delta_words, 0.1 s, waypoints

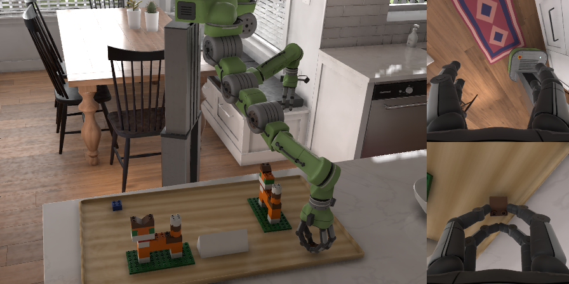R 330 935 1154, 1 100 -1, 76 -1 -65, 24, tips 18 -18 146, 18 22 146, -18 6 141, -18 -3 139. L 399 909 2223, 0 100 0, -21 0 -98, 126, tips 18 74 147, 18 -74 147, -18 -74 147, -18 74 147. Base. Camera 982, 1 46 89, 100 -3 0

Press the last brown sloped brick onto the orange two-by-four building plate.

R up 10 tipaway 0 close 15t500535480i500449467m500471480r500527481 L right 0 tipaway 0 B500500500
